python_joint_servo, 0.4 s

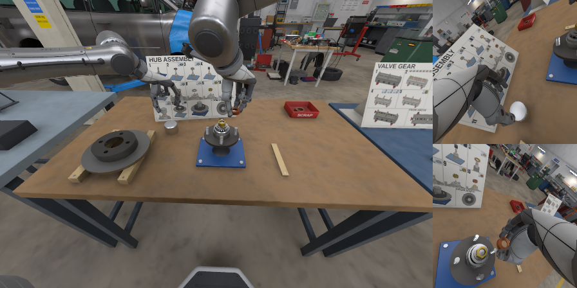R joints 133 42 -105 97 -80 88 -68, 549 -39 190, -1 -1 -100, 76 -65 0, 26, tips 15 28 134, 26 69 135, 7 71 135, -11 47 60. L joints 96 74 -82 109 98 -51 17, 671 219 132, -1 0 -100, -76 65 1, 64, tips 12 -11 134, 25 -91 135, 7 -90 135, -11 -44 72. Torso joints 528. Base. Camera 139 5 413, 74 2 -67, 3 -100 0
right.servo_j([2.316, 0.729, -1.825, 1.696, -1.397, 1.536, -1.178])
right.gripper.move(0.026)
right.move_thumb(0.015, 0.028, 0.134)
right.move_index(0.026, 0.069, 0.135)
right.move_middle(0.007, 0.071, 0.135)
right.move_ring(-0.011, 0.047, 0.060)
left.servo_j([1.678, 1.290, -1.438, 1.905, 1.703, -0.897, 0.302])
left.gripper.move(0.064)
left.move_thumb(0.012, -0.011, 0.134)
left.move_index(0.025, -0.091, 0.135)
left.move_middle(0.007, -0.090, 0.135)
left.move_ring(-0.011, -0.044, 0.072)
torso.move(0.528)
base.move(0.000, 0.000, 0.000)

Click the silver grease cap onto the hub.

right.servo_j([2.292, 0.620, -1.810, 1.644, -1.396, 1.523, -1.117])
right.gripper.move(0.011)
right.move_thumb(0.009, 0.044, 0.130)
right.move_index(0.025, 0.062, 0.133)
right.move_middle(0.006, 0.063, 0.132)
left.servo_j([1.580, 1.285, -1.481, 1.929, 1.579, -0.796, 0.340])
left.gripper.move(0.066)
left.move_thumb(0.012, -0.010, 0.134)
left.move_index(0.026, -0.092, 0.136)
left.move_middle(0.007, -0.092, 0.135)
torso.move(0.529)
base.move(0.000, 0.000, 0.001)
